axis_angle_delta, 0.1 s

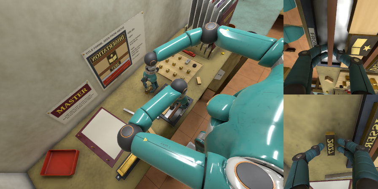R 535 -12 26, 0 12 -99, -100 -3 0, 32, tips 0 -25 145, 12 24 146, -12 24 146. L 318 -33 26, -6 -22 -97, 100 -2 -6, 7, tips 0 11 145, 12 -13 146, -12 -13 146. Base. Camera 214 351 740, 39 -35 -85, -76 -64 -8

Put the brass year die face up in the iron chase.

right position: 0.0 0.0 0.0; gripper: 2.0; thumb: 0.0 0.6 0.0; index: 0.0 -0.5 0.0; middle: 0.0 -0.5 0.0
left position: 0.0 0.0 -0.1; gripper: 0.0; thumb: 0.0 -0.8 -0.4; index: 0.0 0.7 -0.3; middle: 0.0 0.7 -0.3
base: 0.0 0.0 0.0
